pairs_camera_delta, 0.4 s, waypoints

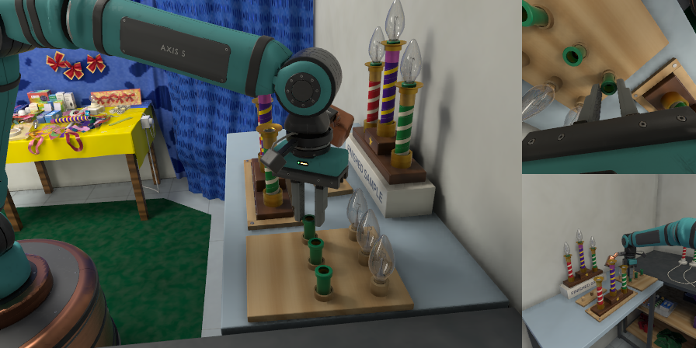R 81 69 668, 6 89 45, -86 -18 47, 25. Camera 430, -6 -89 -45

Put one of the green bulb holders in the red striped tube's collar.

position x=-12 y=-138 z=-56 rotation rx=-0.1 ry=+0.0 rz=+0.0 grip=-25
